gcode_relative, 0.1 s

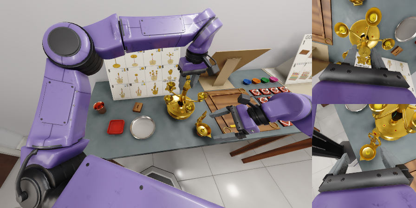R 382 -152 102, -10 64 -77, 99 16 0, 94. L 496 1 186, 0 0 -100, -50 86 0, 43. Base. Head 18 52. Camera 122 23 497, 59 19 -79, 31 -95 0

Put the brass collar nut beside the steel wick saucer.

T2 G91 G1 X-0.1 Y1.0 Z-0.1 A0.0 B0.0 C0.0 S2.6
